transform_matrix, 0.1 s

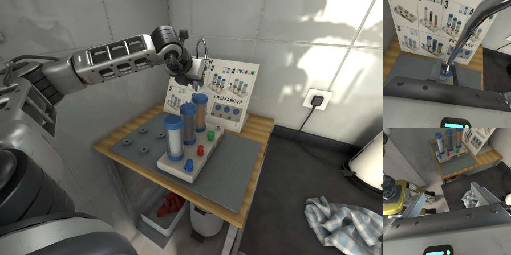R 387 -192 1177, 5 80 -60, 100 0 7, 110. L 539 406 1106, 74 17 -66, 22 -98 0, 27. Base. Head 41 35. Camera 107 57 1306, 62 53 -58, 65 -76 0
right matrix: -0.058 0.997 0.047 0.387 0.597 -0.003 0.802 -0.192 0.800 0.074 -0.595 1.177; gripper: 0.110
left matrix: 0.640 0.221 0.736 0.539 0.142 -0.975 0.169 0.406 0.755 -0.003 -0.656 1.106; gripper: 0.027
base: 0.000 0.000 0.000
head: 0.707 0.617

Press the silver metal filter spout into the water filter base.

right matrix: -0.058 0.997 0.047 0.387 0.597 -0.003 0.803 -0.192 0.800 0.075 -0.595 1.177
left matrix: 0.603 0.379 0.702 0.555 0.251 -0.926 0.284 0.388 0.757 0.005 -0.653 1.109; gripper: 0.000
